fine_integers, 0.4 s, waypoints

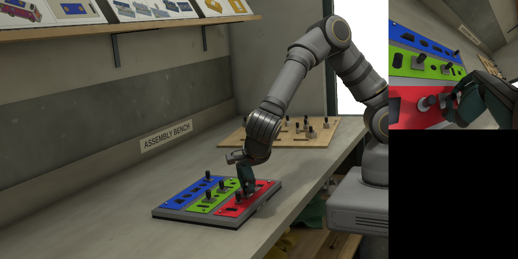R 345 254 35, 3 -2 -100, 69 -72 3, 4, tips 15 26 90, 16 48 92, 5 37 52. Base. Camera -129 1218 433, 52 -83 -21, -85 -51 -10
34502,25436,3460,28880,11574,235,395,1462,2601,9015,1551,4769,9209,549,3742,5248,0,0,0

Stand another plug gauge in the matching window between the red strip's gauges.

34550,25408,3419,28883,11572,234,1234,1361,1887,9133,1465,5543,9217,549,3742,5448,0,7,0
